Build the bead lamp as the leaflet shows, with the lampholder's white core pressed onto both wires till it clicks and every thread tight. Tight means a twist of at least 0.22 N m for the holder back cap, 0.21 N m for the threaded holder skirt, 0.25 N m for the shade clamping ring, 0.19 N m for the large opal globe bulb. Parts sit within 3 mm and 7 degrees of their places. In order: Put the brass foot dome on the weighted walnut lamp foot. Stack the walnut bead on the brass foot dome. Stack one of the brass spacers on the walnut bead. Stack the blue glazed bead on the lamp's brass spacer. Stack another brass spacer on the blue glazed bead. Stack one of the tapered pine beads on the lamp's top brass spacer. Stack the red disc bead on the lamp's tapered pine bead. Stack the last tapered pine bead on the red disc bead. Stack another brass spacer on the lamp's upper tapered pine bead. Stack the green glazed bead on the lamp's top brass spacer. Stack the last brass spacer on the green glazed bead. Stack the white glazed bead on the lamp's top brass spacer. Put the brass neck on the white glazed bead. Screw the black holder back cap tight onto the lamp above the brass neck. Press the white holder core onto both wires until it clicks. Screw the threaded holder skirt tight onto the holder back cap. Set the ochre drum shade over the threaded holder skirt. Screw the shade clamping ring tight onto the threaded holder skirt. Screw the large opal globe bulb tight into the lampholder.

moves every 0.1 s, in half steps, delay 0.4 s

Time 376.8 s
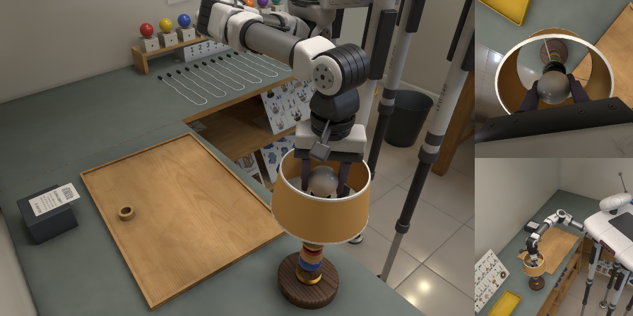C538 R535618375500600500407500537052e488563452

R500506500500590500500e496512498
R500506500500566500500
R498506500500544500500
R500506500500528500500
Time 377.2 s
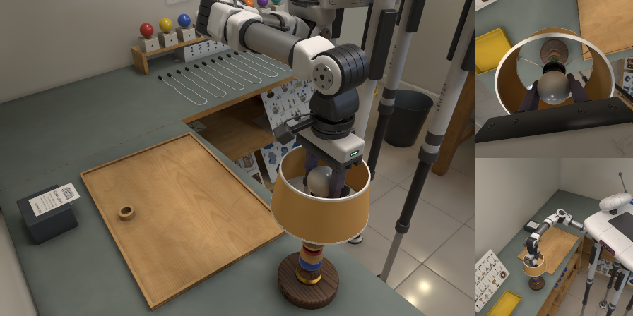C538 R535618375500600500456500590051e488563452

R500506500500518500500
hold
hold
R500500500
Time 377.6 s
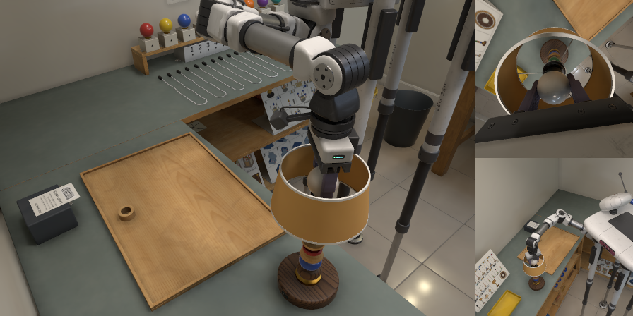C538 R535618375500600500497500600051e488563452

hold
hold
hold
R500500500500500500521
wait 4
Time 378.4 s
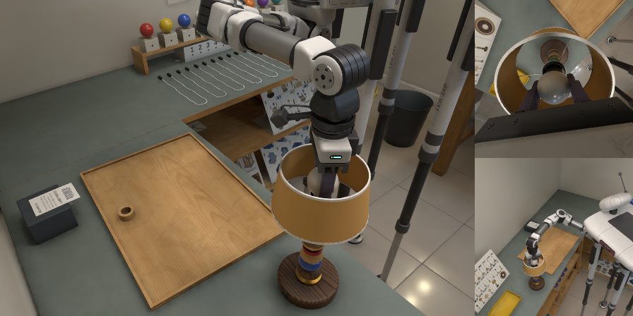C538 R535618375500600500502500600051e488563452

hold
hold
R500486500
R500464502
R501440522500490500500
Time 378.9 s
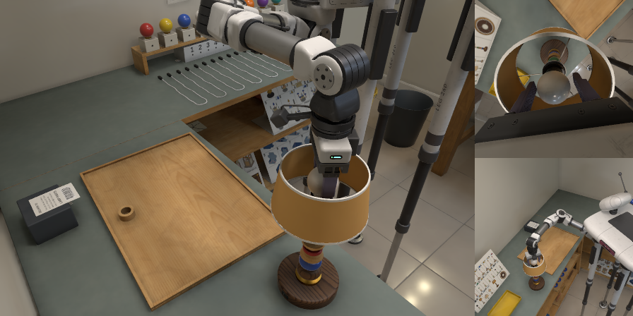C538 R535618375500600500503500600072e488563452

R504422550500476500500e483482529
R507422574500462500500e468494539
R506436590500452500500e464496544
R507460598500448500500
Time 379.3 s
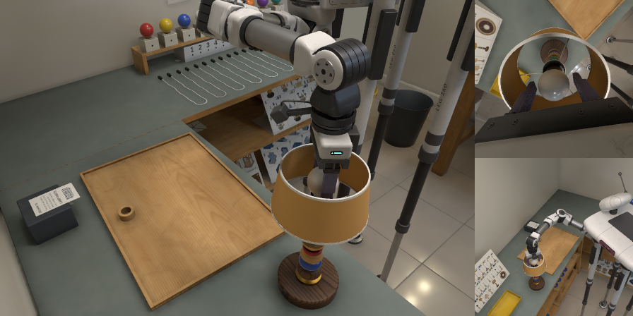C538 R535613375500600500502500600072e488560454

R509482601502446500500
R508500596502448500500
R508510586502452500500
R507516570502462500500e476506537
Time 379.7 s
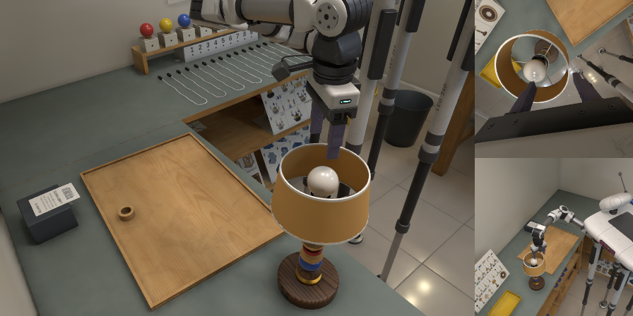C538 R536598392500600499473501596072e481558463

R506514550502474500500
R503510532502484500500
R501506518500490500500
R502504510500494500500
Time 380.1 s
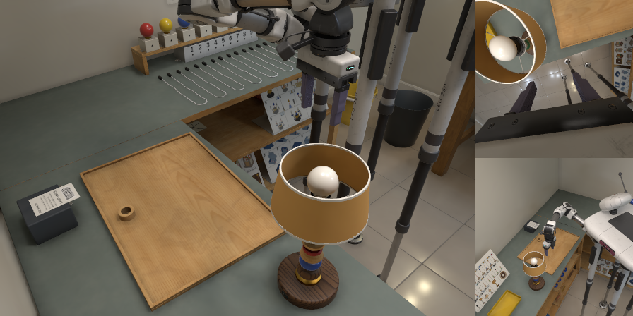C538 R538598411500600499441501580072e474560473

hold
hold
hold
hold
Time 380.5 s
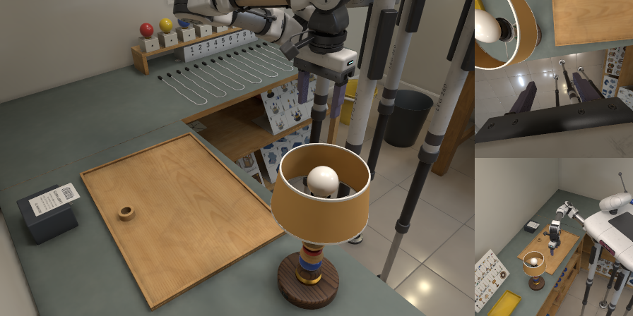C538 R538600417500600499432500573072e472560476

hold
hold
hold
hold
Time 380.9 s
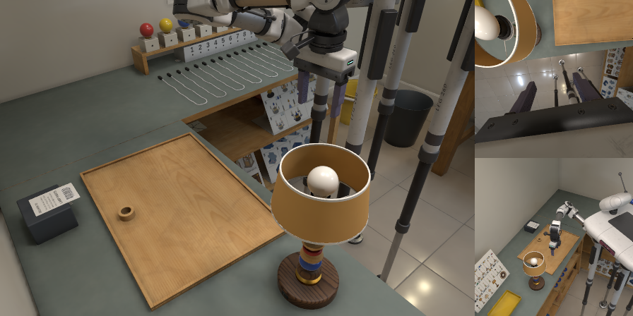C538 R539600417500600500432500573072e472561476

hold
hold
hold
hold
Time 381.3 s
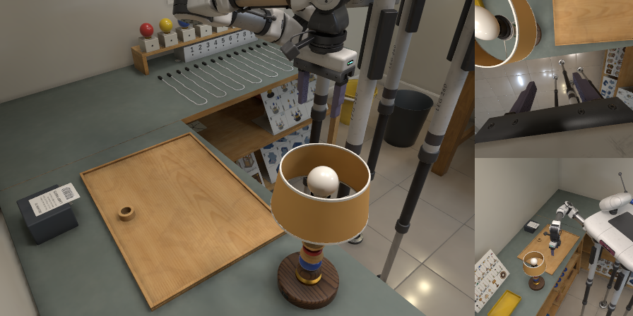C538 R539600417500600500432500573072e472561475

done
